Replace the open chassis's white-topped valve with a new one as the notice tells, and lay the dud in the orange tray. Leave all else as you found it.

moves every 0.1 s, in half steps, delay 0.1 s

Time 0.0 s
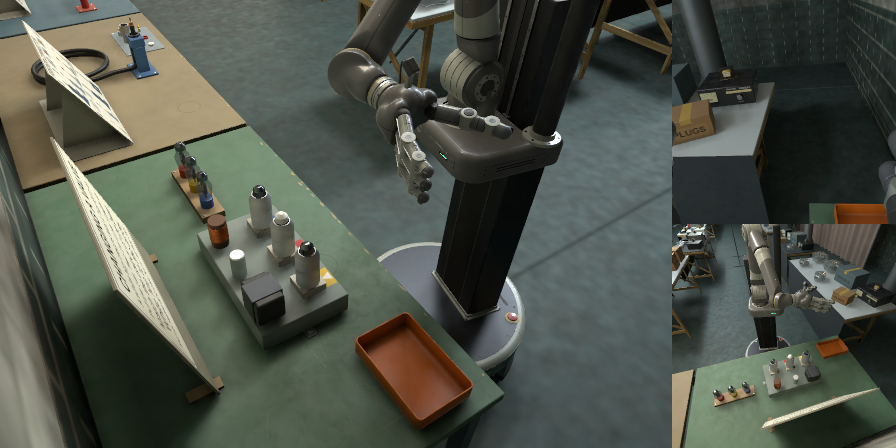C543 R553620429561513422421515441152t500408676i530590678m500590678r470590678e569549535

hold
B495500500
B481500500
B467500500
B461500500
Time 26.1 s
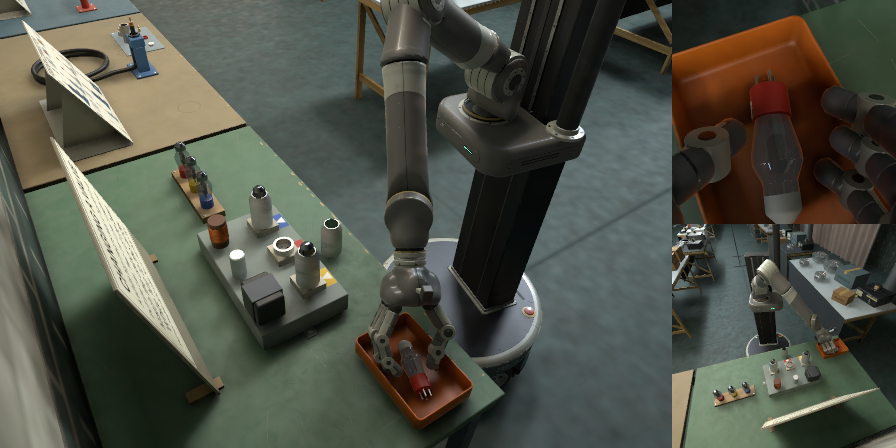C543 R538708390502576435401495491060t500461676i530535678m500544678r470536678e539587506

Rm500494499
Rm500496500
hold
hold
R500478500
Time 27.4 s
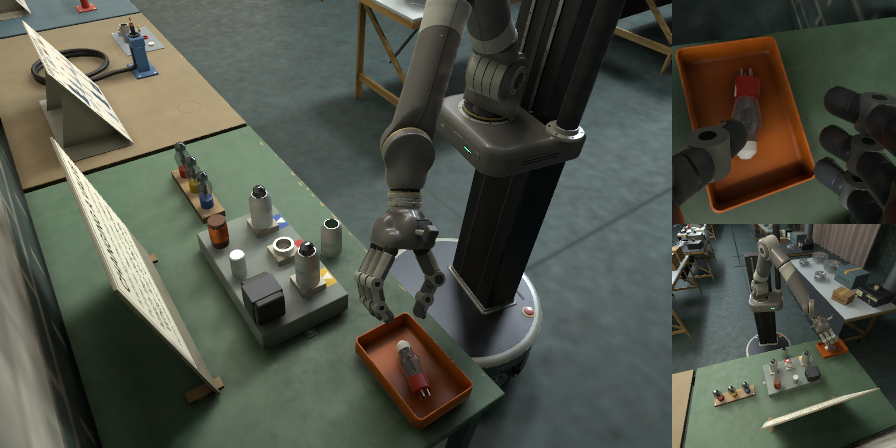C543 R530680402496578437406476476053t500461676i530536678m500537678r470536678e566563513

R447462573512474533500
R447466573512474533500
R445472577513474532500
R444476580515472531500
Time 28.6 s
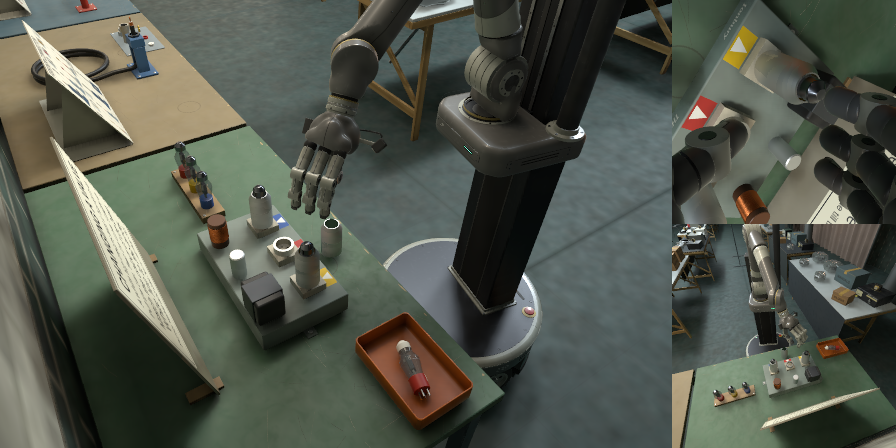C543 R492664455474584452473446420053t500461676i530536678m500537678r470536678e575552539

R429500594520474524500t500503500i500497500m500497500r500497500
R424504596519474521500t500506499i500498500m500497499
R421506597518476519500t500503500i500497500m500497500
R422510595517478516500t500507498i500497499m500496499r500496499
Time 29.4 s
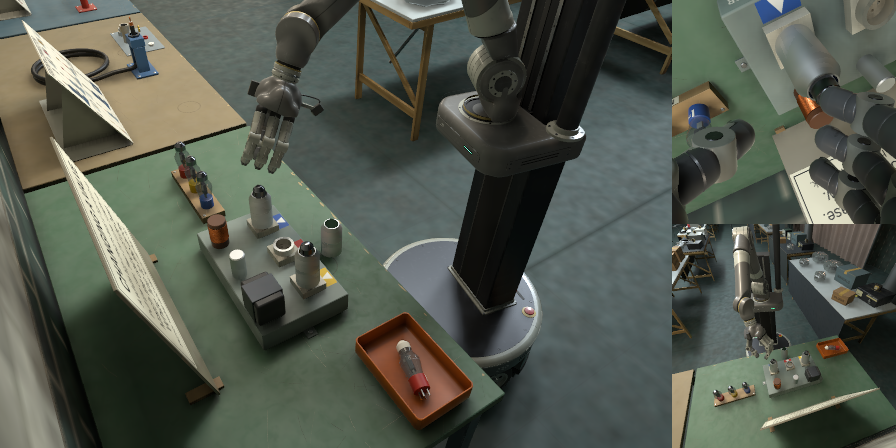C543 R459667497466587464520469407045t500466676i530534678m500534678r470532678e562555549

R419518591517484507500i500499500
R419518591517484507500
R420518590516484509500
R419518591518484510500e446538518
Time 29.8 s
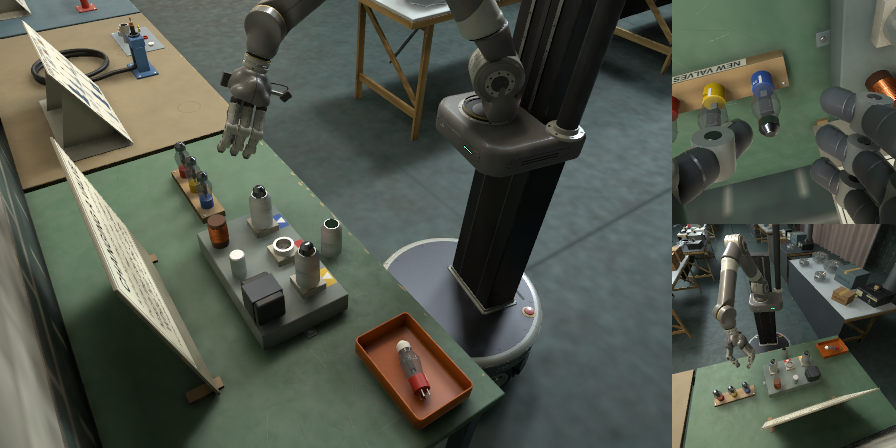C543 R440671517466589470534483408046t500465676i530534678m500534678r470533678e550562554

R419518591518484508500e447542516
R422518584517484507500e448546523
R429516578514486508500e455544524
R448510560510490507500
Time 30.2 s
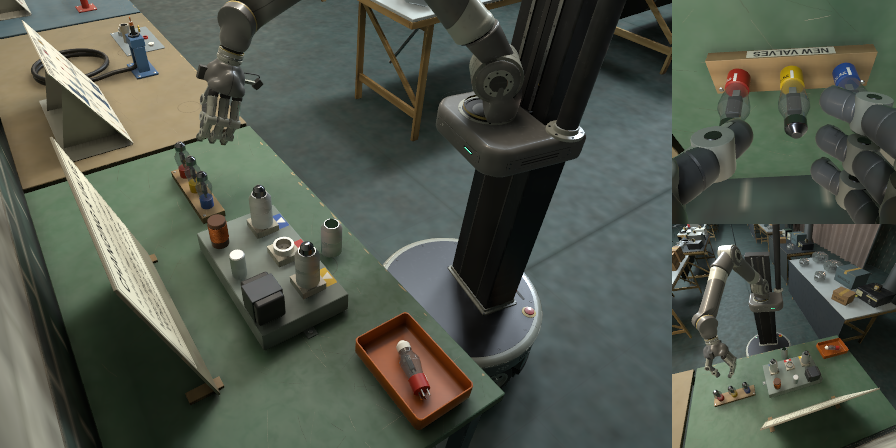C543 R423675538464591477547496412046t500465676i530533678m500534678r470533678e537572560

R466506538507494505500
R485502515505496504500
R497502503
hold
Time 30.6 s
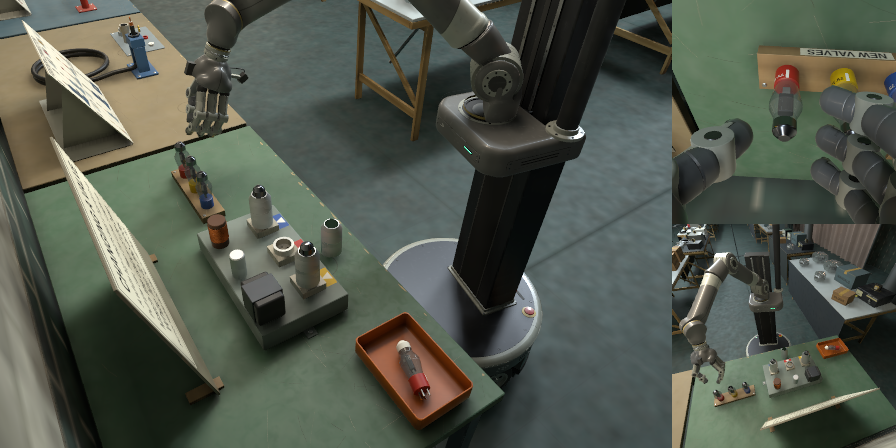C543 R414677547463591480553503415046t500465676i530533678m500534678r470533678e532578563

hold
R490514493
R478532486
R466548479
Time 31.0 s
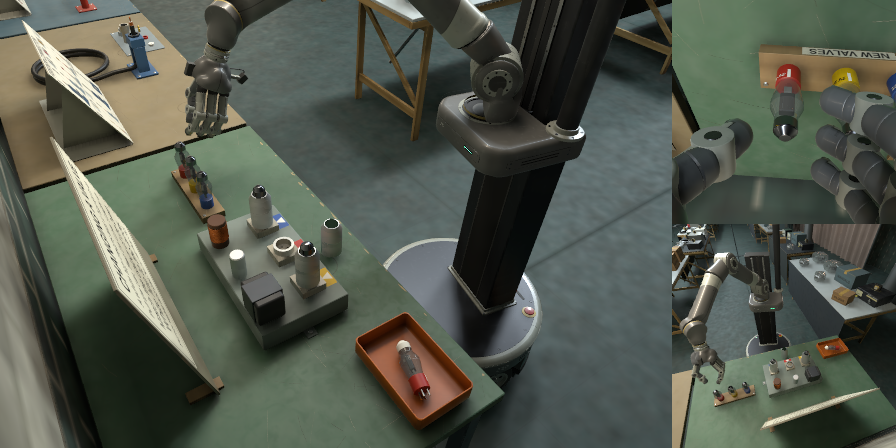C543 R413678547462591481552503415046t500465676i530533678m500534678r470533678e531579562

R462554477
R467550481
R476542485
R484532491
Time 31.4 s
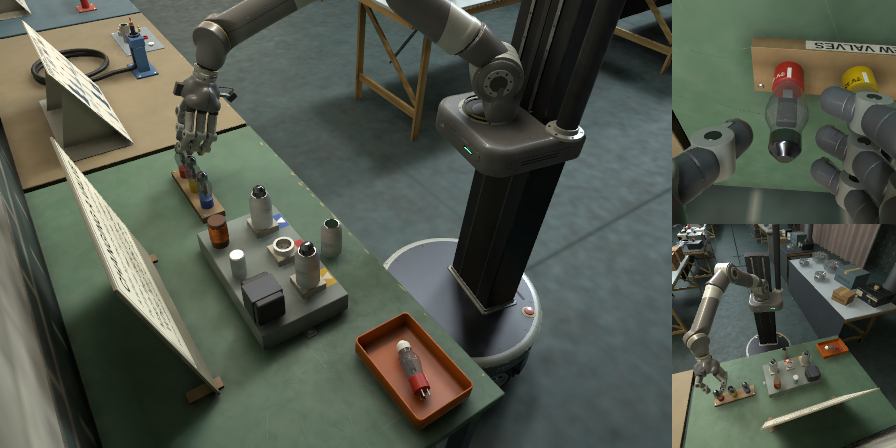C543 R406689542463591481553503415046t500465676i530533678m500534678r470533678e523589560

R490522493
R495512496
hold
hold
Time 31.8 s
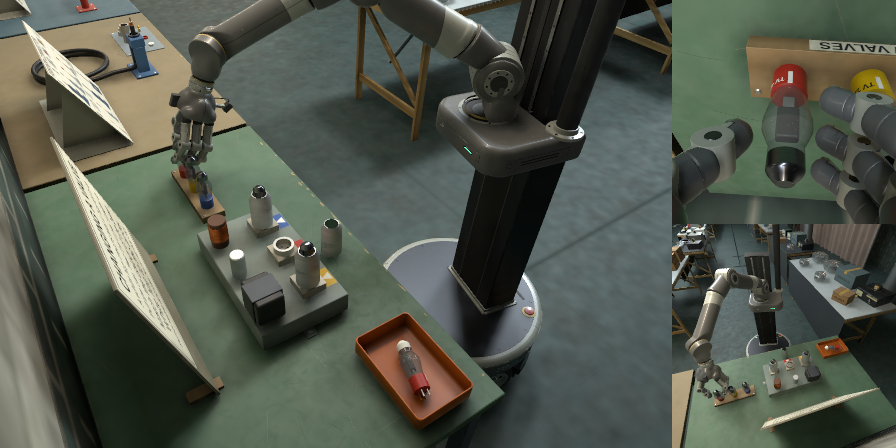C543 R403695541463591481552503415046t500465676i530533678m500534678r470533678e520593559

Rt500505500i500495500m500495500r500496500
Rm500494500
Rt500505500i500494500m500494500r500496500
Rt500505500i500494500m500494500r500496501
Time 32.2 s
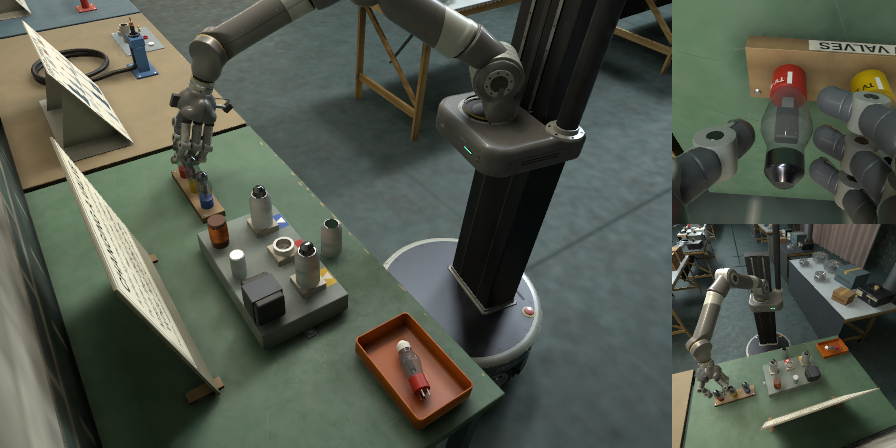C543 R403695540462591481552504415040t500467676i530530678m500531678r470531678e520593559

Rt500505500i500494500m500494500r500496501
Rt500505500i500494500m500494500r500495500
Rt500500499i500494500m500499500r500494500
Ri500494500m500499499r500494500
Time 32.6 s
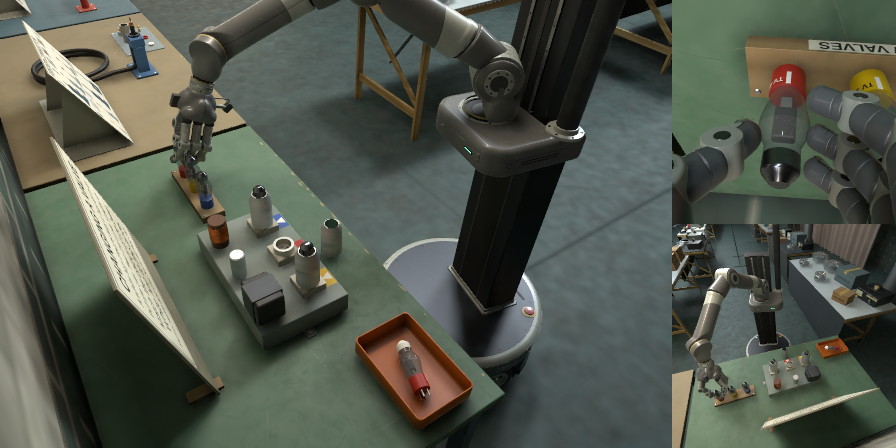C543 R403695540462591481552504415032t500471676i530524678m500527679r470527679e520593559

Rt500499500i500494500r500494500
Ri500494500r500494500
Ri500494499r500494499
Ri500494500r500494500
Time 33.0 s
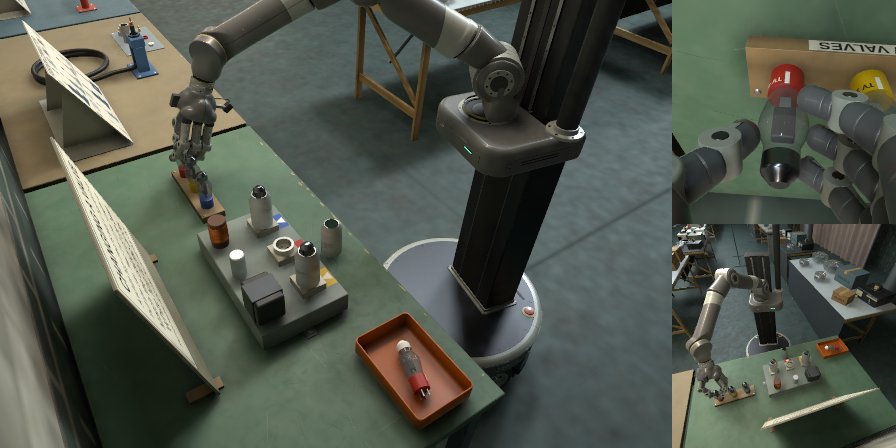C543 R403695540462591481552504415033t500470676i530518678m500527679r470521679e520593559

Ri500495500r500494500
Ri500495500r500495500
Ri500495500r500494500
Ri500496500r500494500
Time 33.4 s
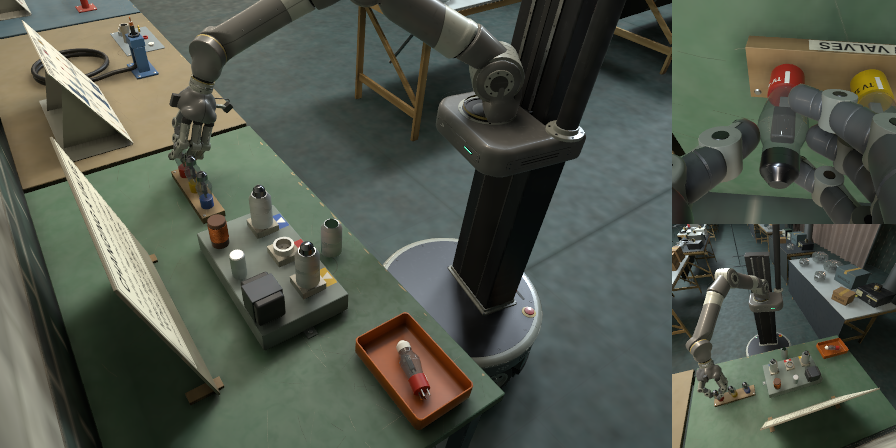C543 R403695540462591481552504415033t500470676i530511678m500527678r470513678e520593559

Rt500501500i500499500r500498500
Rt500509497i500497498m500495499r500498498
Rt500514496i500495497m500493498r500496497
Rt500516495i500493497m500492498r500495497
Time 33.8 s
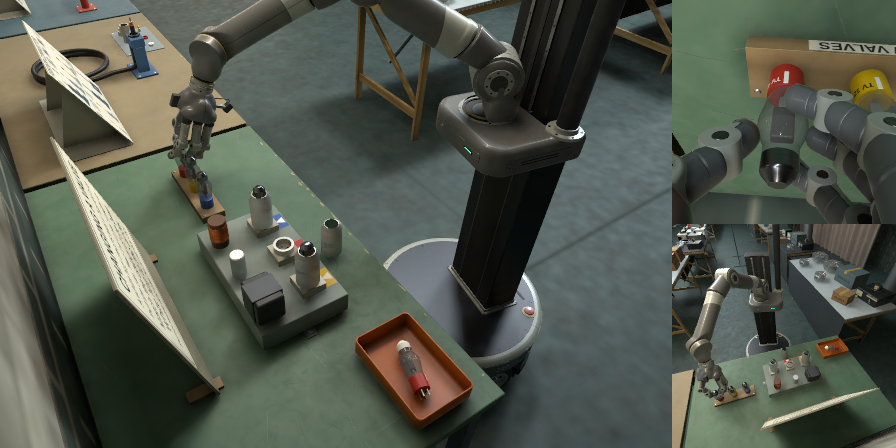C543 R403695540462591481552504415032t500471676i530509678m500526678r470509678e520593559

Rt500516495i500493497m500489497r500495498
Rt500515495m500486496
Rt500515495i500495498m500483495r500496499
Ri500497499m500482494
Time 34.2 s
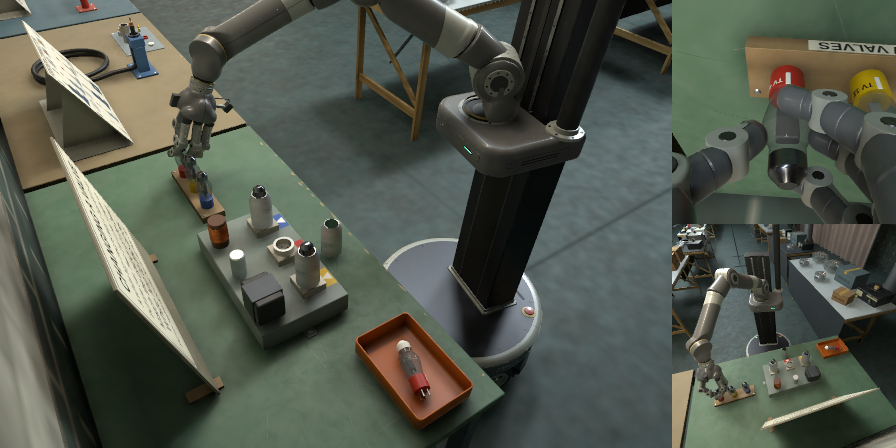C543 R403695540462591481552503415029t500476675i530503676m500528679r470504675e520593559

Ri500498500m500481494
R500498500t500515494i500501501m500480494
R500486500
R499472502
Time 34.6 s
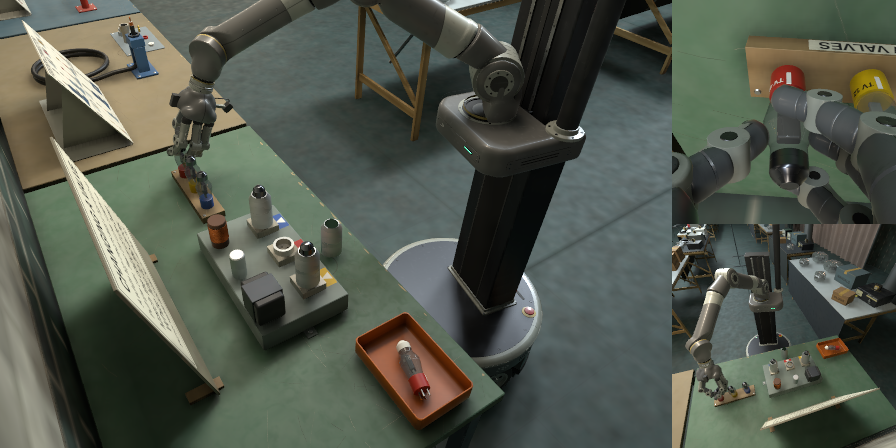C543 R403695540462591481552503415029t500477675i530500675m500529679r470501674e520593559

R499458502
R500448500
R501432498t500514495i500501502m500478493r500499500
R500416500
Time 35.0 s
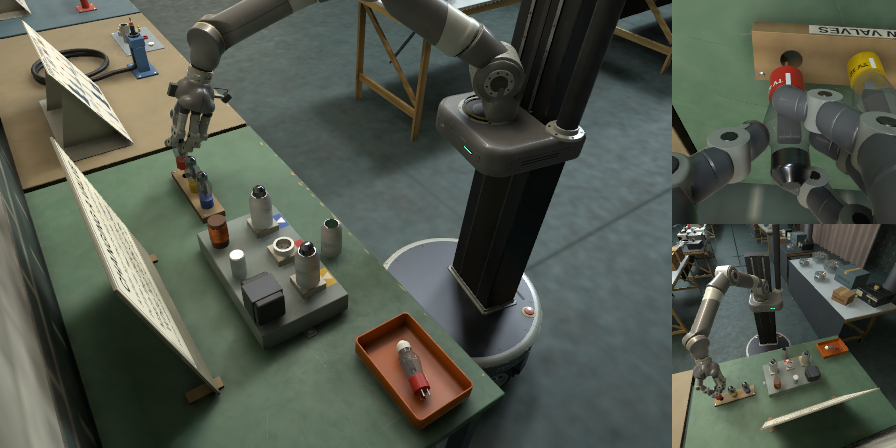C543 R403686541462590481552504415029t500477675i530501675m500529679r470501674e522589559

R500412500t500515494i500501501r500498499
R500420500t500514495i500502501r500499500
R500442500t500516494i500501500m500477492r500498499
R500462500t500514495i500502501m500478493r500500501
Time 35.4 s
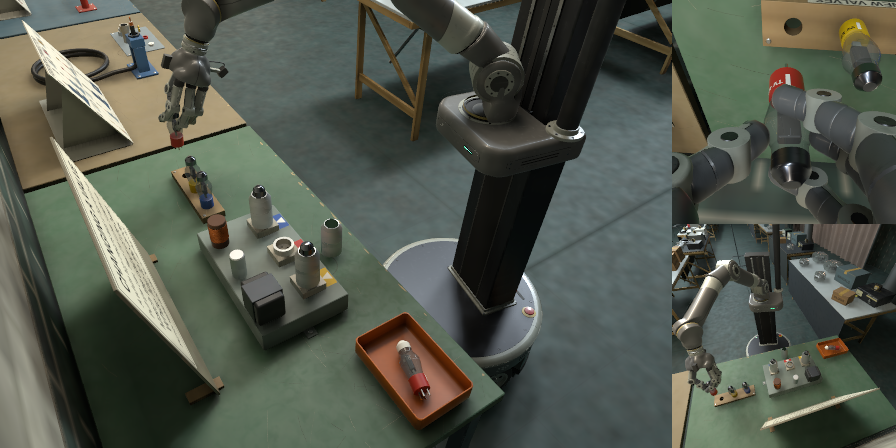C543 R403668541462590481552504415028t500477675i530501676m500529679r470499674e526584558

R500482500m500477492
hold
hold
R513494484498500499500
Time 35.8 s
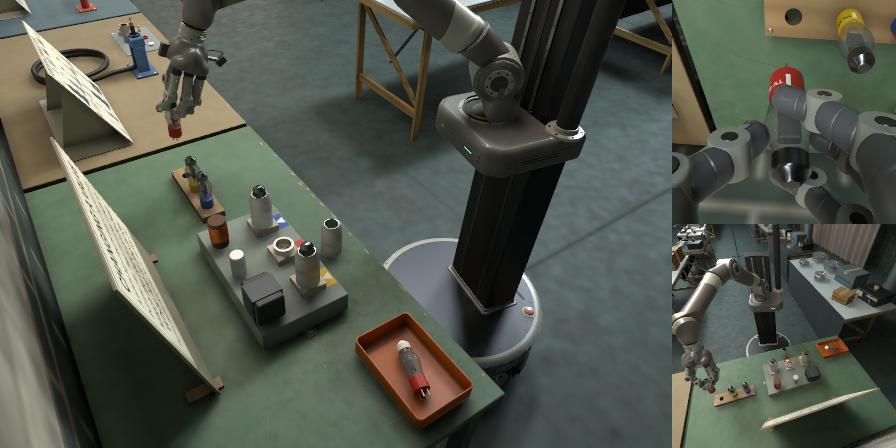C543 R403663541462591481552504415028t500477675i530501676m500529679r470500675e527583558

R530486467
R546476448
R559472434499500497500
R565470426500498496500
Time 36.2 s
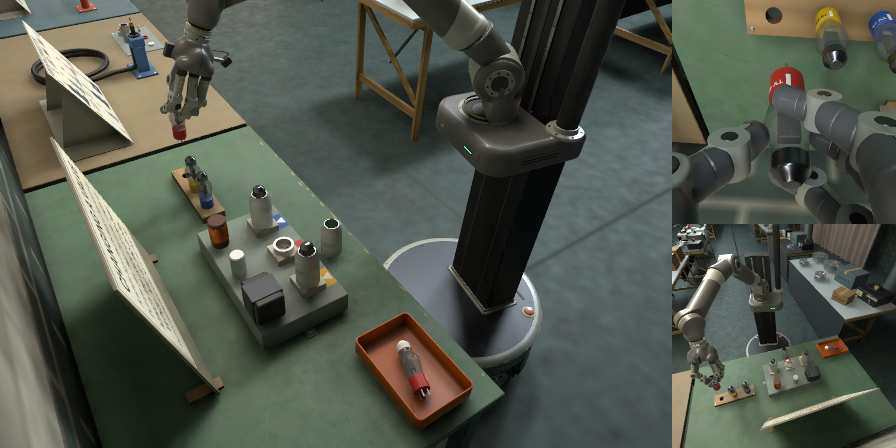C543 R409660534462590480552503415028t500477675i530501676m500529679r470500675e532577556

R567470426500498496500t500517493m500475491r500498498e548456464
R567474426t500519493i500500501m500474491r500497498
R566476424499500497500t500516494i500502501m500475491r500499499
R567480425500500496500t500515494
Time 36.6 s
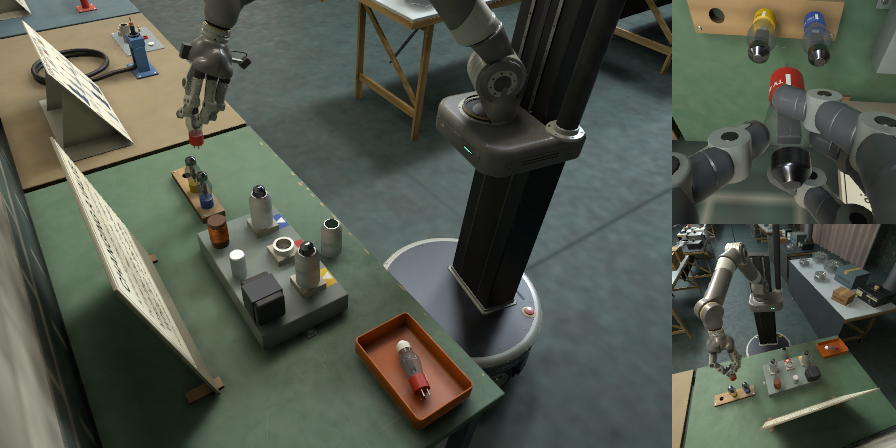C543 R424654517464591479553501415028t500478675i530501676m500529679r470498674e543567549

R568484423t500513495i500503502m500476492r500501501
R568488423499498497500
R568490423497498497500
R568494423i500503501m500476491
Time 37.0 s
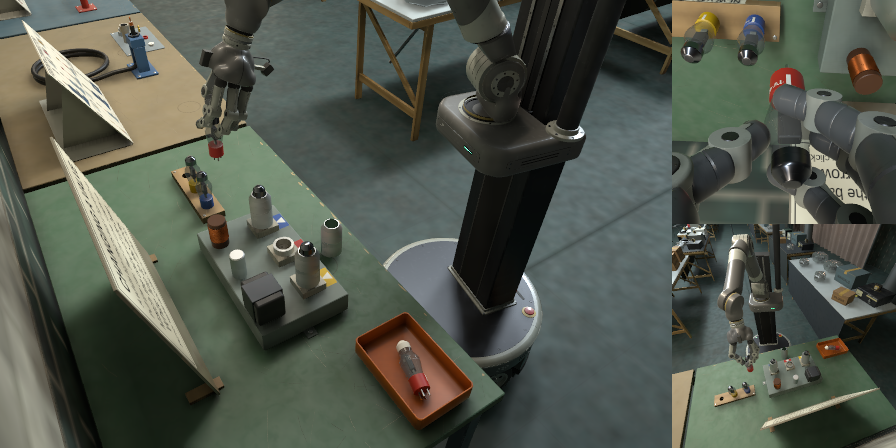C543 R437650502465591479553500415028t500478675i530501677m500529679r470498674e553560543

R568498423500500496500
R569500421
R566500422
R568500423499498497500
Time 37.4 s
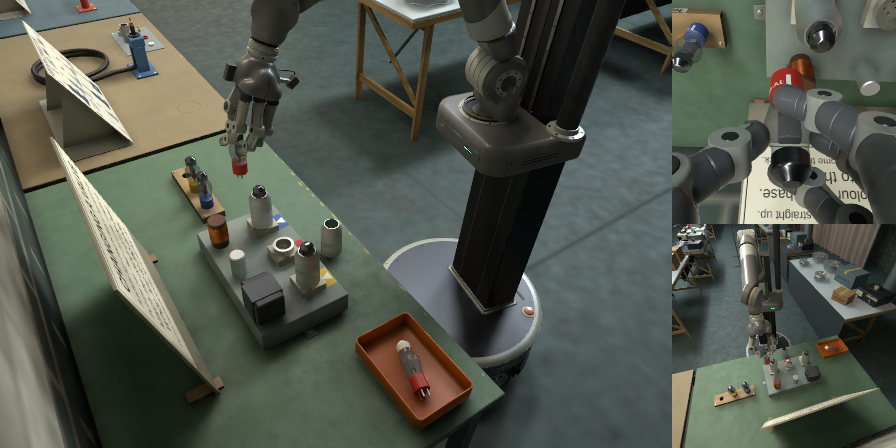C543 R454649482468592477553498415028t500478675i530501677m500529679r470499674e562557539

R568502423
R565520426499500497500
R559542434499500497500
R540568454
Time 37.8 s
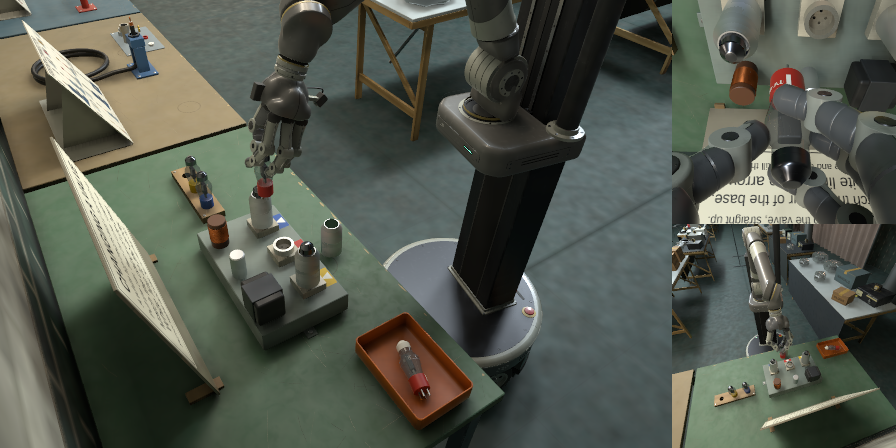C543 R469651465469592477553497416028t500478675i530501677m500529679r470499674e567555535

R524586475
R511588490t500516494m500474490r500499499
R503576497t500518493i500501501m500472490r500498499
R500554500t500520492i500500501m500471489r500497498
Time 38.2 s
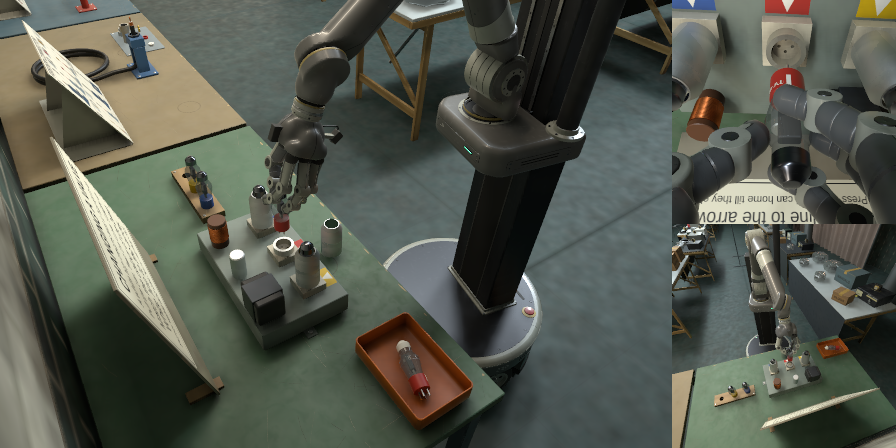C543 R475669458470592477554496416028t500478675i530501677m500529679r470499674e564558530

R499536502
R501516503t500521492i500499500r500497499
Rt500516494i500502501m500473490r500501501
Rt500513495i500504501m500474490r500502501
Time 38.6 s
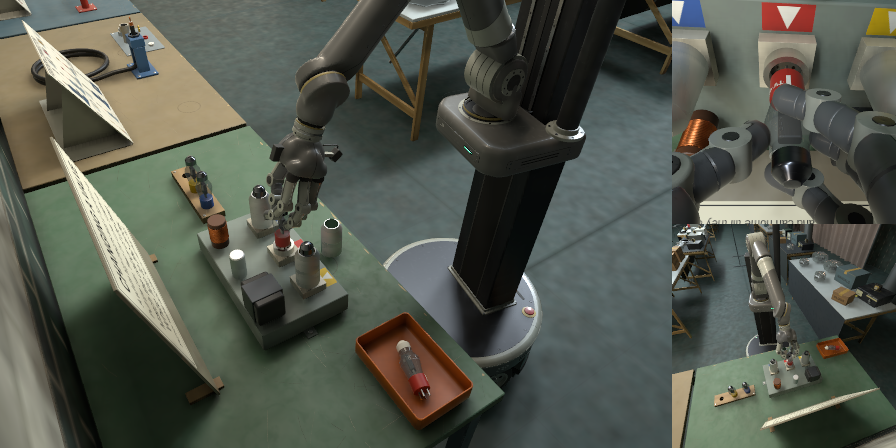C543 R475677458470592476554496416028t500478675i530501677m500529679r470497673e560560528

Rm500474491
R498500499i500504502
R498502499502500496500
R498506499502500494500
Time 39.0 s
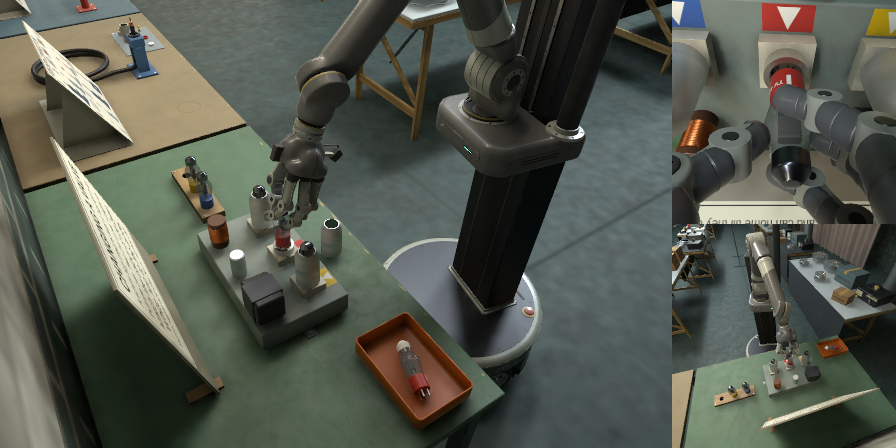C543 R475677458470592476554496416028t500478675i530502677m500529679r470498674e560560528

R498508499
R498508499
R500510500
R499514502t500514495i500502501m500474490
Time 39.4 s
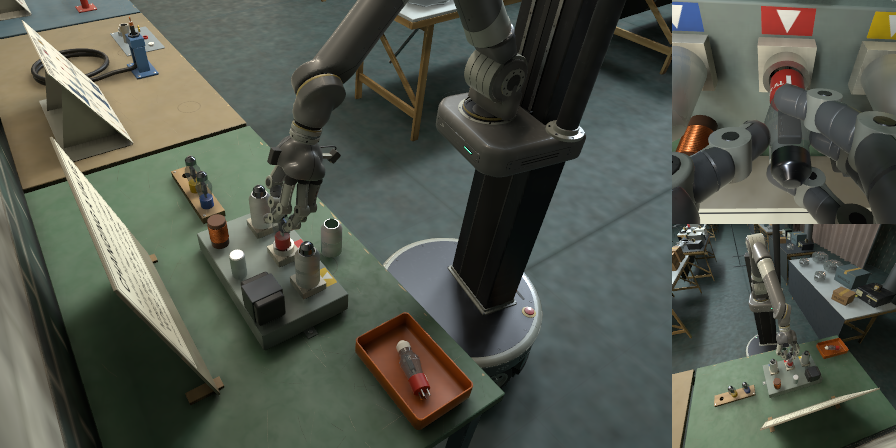C543 R475679458472593477554496416028t500478675i530502678m500529679r470498674e558561527

Rt500517494i500501501m500472490r500499500
Rt500519492i500499500m500471489r500497499
Rt500520492m500470489
hold
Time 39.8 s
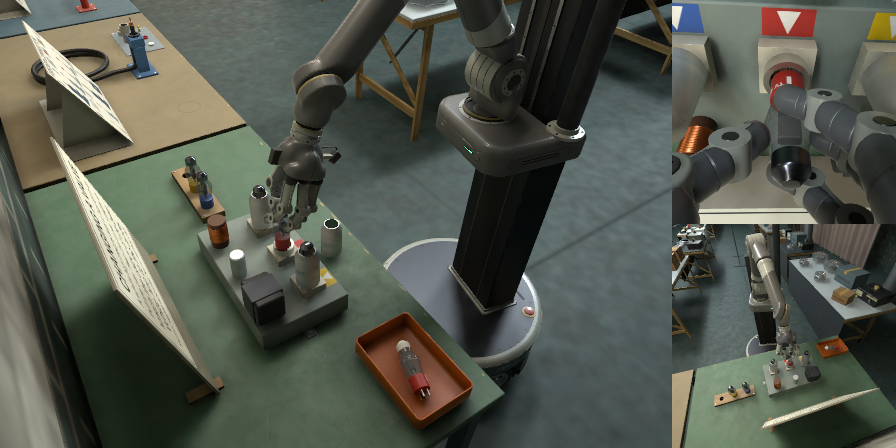C543 R475679458471593477554496416028t500478675i530502678m500529679r470498674e558561527

hold
R498506499
R498498499
R498494499
R500490500t500518493i500502501m500471489r500501500
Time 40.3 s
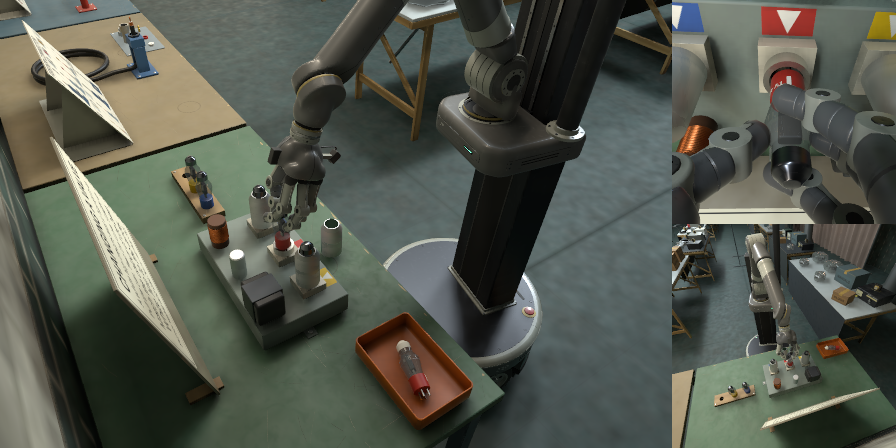C543 R475679458472593477554495416028t500478675i530501677m500529679r470495673e558561527

R502490501t500513496i500505502m500475491r500503501
hold
hold
hold
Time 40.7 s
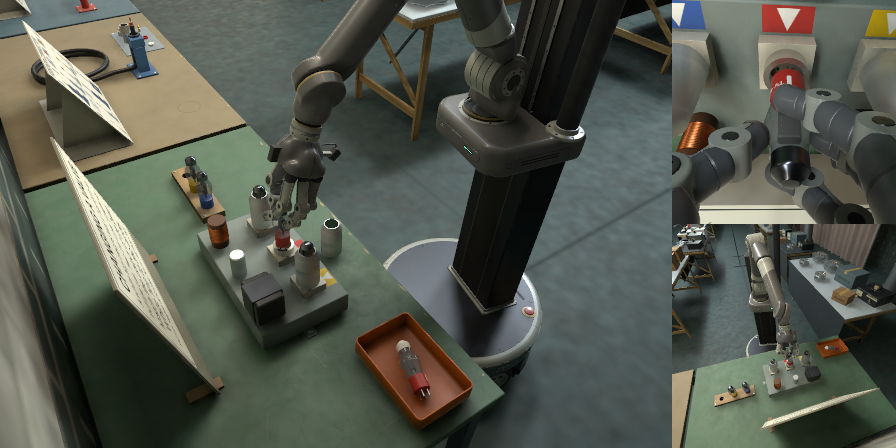C543 R475677458472593477554496416028t500477675i530502678m500529679r470497673e559560527

R500502500504502500500
R498504499509502500500
R499508497
R500510500
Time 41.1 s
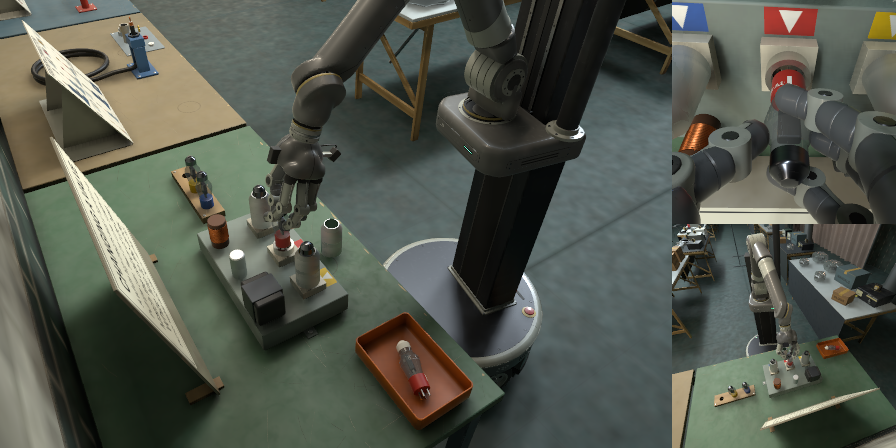C543 R475678458472594480553498415028t500477676i530503678m500529679r470498674e559561526

R501510503
R500512500
hold
Rt500516494i500501501m500474491r500499500
